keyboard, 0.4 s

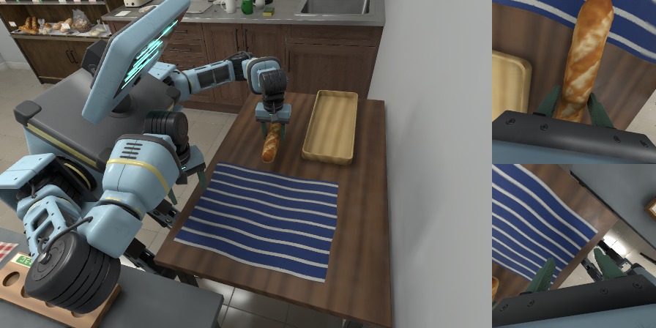R -194 553 495, 0 100 0, -86 0 -52, 73. L 47 632 809, 0 100 1, -97 0 25, 51. Base. Camera 705, -6 68 73, 100 8 0

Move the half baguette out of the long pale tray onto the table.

R> a10 f13 s18 e13 x11 L> a44 f1 s85 e2 x2
